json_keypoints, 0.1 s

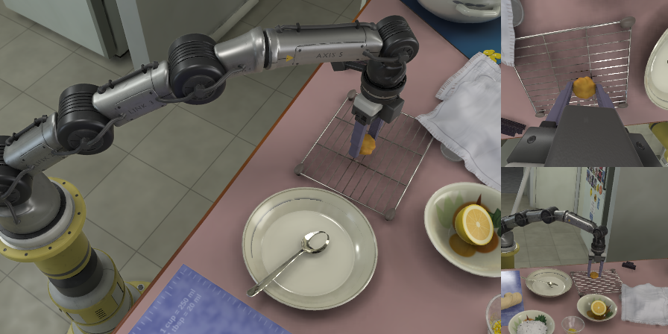R 575 -235 954, -1 0 -100, -98 -21 0, 44. Camera 99 -599 1673, 30 49 -82, 84 -53 -1
{"arm": {"points": [575.5, -235.0, 1074.5, 606.2, -228.1, 954.3, 543.6, -241.3, 954.6]}}

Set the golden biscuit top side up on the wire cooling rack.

{"arm": {"points": [587.2, -232.2, 1058.5, 617.4, -225.5, 938.5, 557.1, -238.3, 938.5]}}
